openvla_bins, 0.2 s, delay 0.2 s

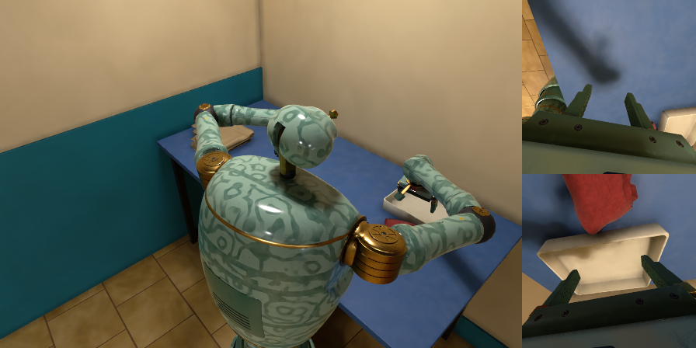R 573 102 1273, 32 58 75, -69 -40 60, 110. L 117 -23 1307, 12 77 62, 92 -32 22, 60. Base. Camera 1778, -4 -80 -61

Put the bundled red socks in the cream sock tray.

107 140 115 125 127 130 255 128 128 128 128 128 128 138 128 128 128
